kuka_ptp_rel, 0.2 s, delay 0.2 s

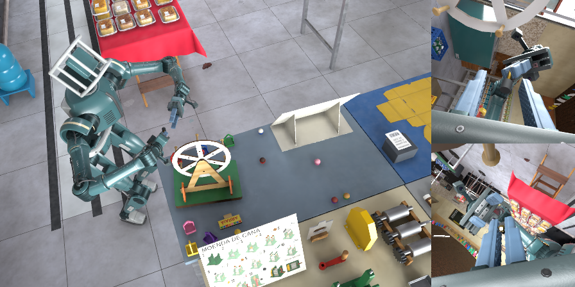R joints 92 63 -77 96 -31 68 67, 456 -162 350, -2 91 -41, -61 -34 -72, 7. L joints 76 33 -70 99 -44 32 38, 470 -77 337, 2 -100 -9, 5 -9 99, 42. Torso joints 336. Base. Camera 1007 -1119 1631, -19 58 -79, 98 20 -9

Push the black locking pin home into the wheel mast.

R: PTP_REL {A1 -0.13, A2 -0.13, A3 -0.07, A4 -0.42, A5 0.35, A6 0.27, A7 -0.20}
R: GRIP(0.0)
L: PTP_REL {A1 0.93, A2 0.22, A3 -0.21, A4 1.22, A5 -1.80, A6 0.47, A7 -1.64}
